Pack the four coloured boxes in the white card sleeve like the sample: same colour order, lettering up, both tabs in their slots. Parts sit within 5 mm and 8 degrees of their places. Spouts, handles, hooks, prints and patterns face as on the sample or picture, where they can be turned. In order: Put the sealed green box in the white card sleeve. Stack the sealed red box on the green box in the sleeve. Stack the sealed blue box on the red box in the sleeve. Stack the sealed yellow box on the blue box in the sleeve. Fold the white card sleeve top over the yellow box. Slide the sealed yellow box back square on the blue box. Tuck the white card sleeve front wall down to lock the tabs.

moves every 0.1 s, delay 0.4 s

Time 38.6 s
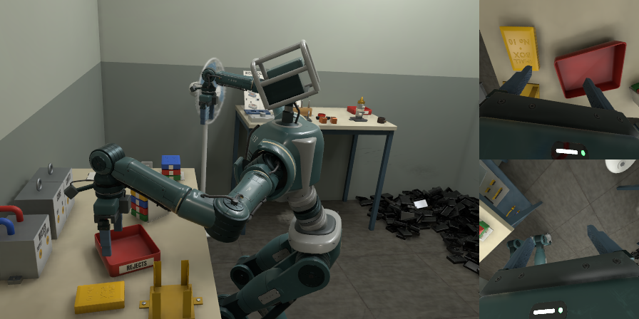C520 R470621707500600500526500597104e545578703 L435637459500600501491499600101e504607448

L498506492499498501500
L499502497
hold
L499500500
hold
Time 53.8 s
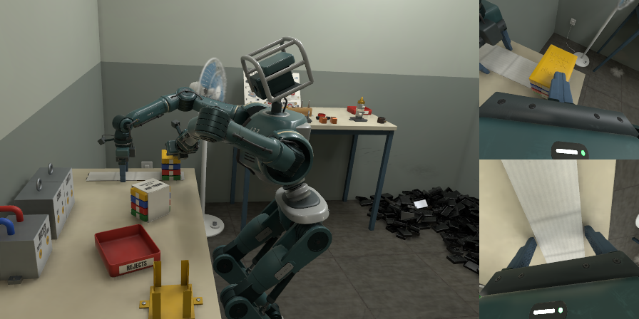C520 R396661619500600500482500598090e449588671 L445633623464553576590501543000e489572517

R500495501499500503500
R501486501499500508500
R503473501498500514500
R506465501497500518500e518464525
R511463502497500520500e522465527
R515464502497500520500e522475530
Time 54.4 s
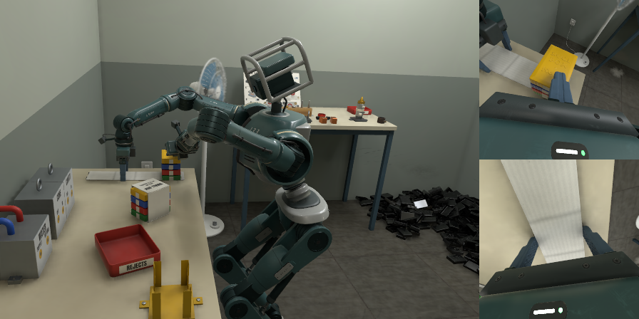C520 R396660620496600499482500598087e449587672 L445633623464553576590501543000e489573517

R518467502497499520500e521481529
R521469502498499520500e522481525
R525472503497500519500e520489526
R528474504497500519500e518495525
R530478504497500517500
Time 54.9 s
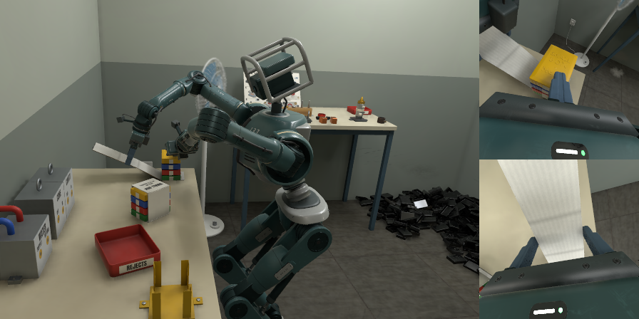C520 R401642621462592493482500598087e458572686 L445633623464553576590501543000e489572517

R531482504498500515500
R525488503499500510500
R517493502499500506500
R503498500500500501500
R491502499500500497500
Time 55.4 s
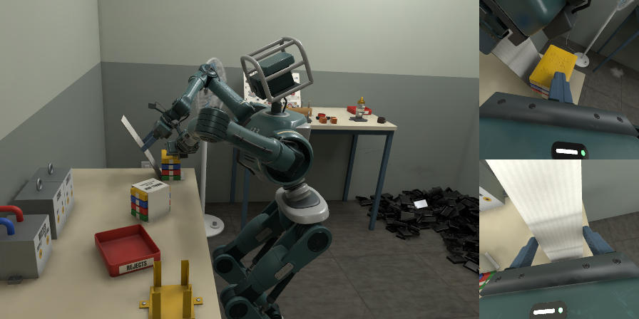C520 R416628623432572487481500598087e468566700 L445633623464553576590501543000e489572517

R480508497501500492500e494500492
R474512496502500489500
R472516496502500486500
R473519497502501484500
R475521497503501483500
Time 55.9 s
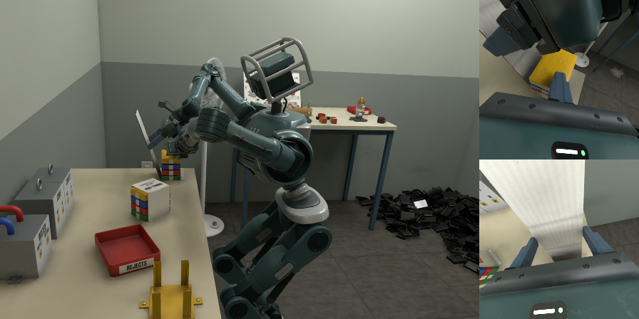C520 R419626624429569486481500598087e471566703 L445633623464553576590501543000e489572517

R478522497503500484500
R484519498502500488500
R489515500501500492517
R494508500501500496500
hold
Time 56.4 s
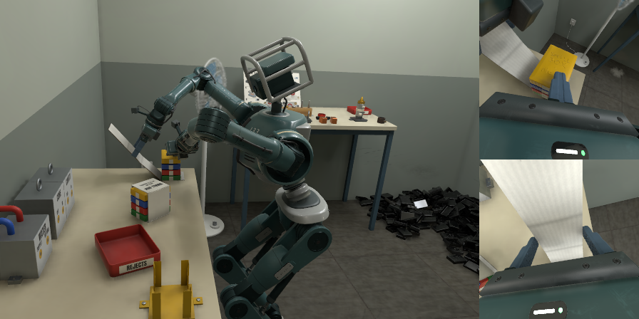C520 R406636621452587491482500598087e463569694 L445633623464553576590501543000e489573517

R500499500
hold
hold
hold
R498500504498495503472
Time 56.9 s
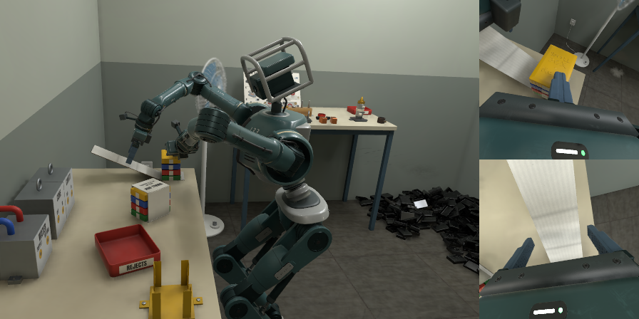C520 R402641620462592493481500598104e458573689 L445633623464553576590501543000e489573517

R496499509497489508500
R493497517495482514500
R491495521493476518500e523516549
R489497524490473519500e527525553
R487499523489473519500
R485502520489478516500
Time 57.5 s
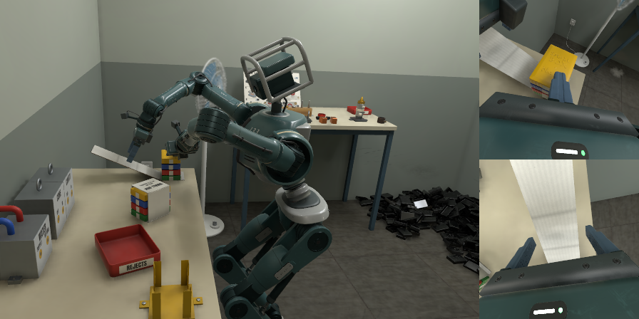C520 R401640622457590487474501596094e460574694 L445633623464553576590501543000e489573517

R485503516490483513500
R485503514490485511500e510536518
R485504513490486510500e506541513
R483507512490487510500e502542507
R483508509491487510500
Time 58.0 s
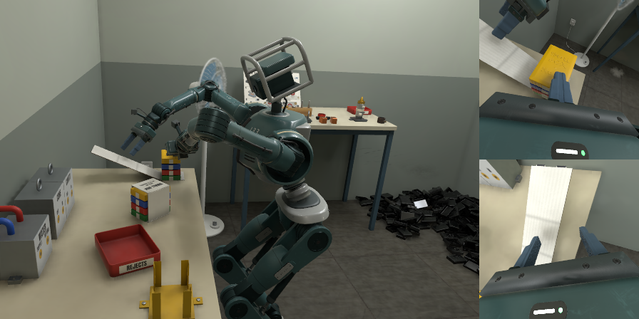C520 R394639634446567450434503575076e471588719 L445633623464553576590501543000e489573517

R483509508491487509500
R479511501489486510500
R472517491486484510500
R471517477486487508500
R476509463490492505500
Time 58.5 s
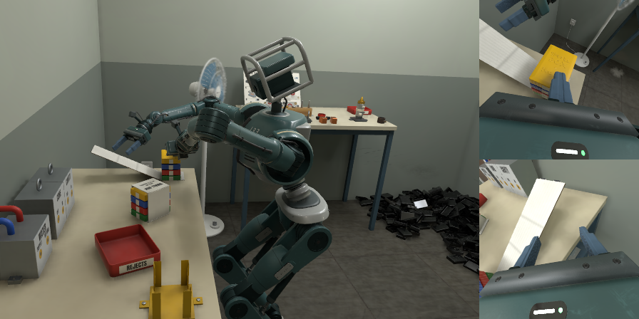C520 R386642640452546426417502556076e474608724 L445633623464553576590501543000e489573517

R485494458494495504500
R495478461496496503500
R503465474497497501500
R509457488498497501500
R513453498499497501500
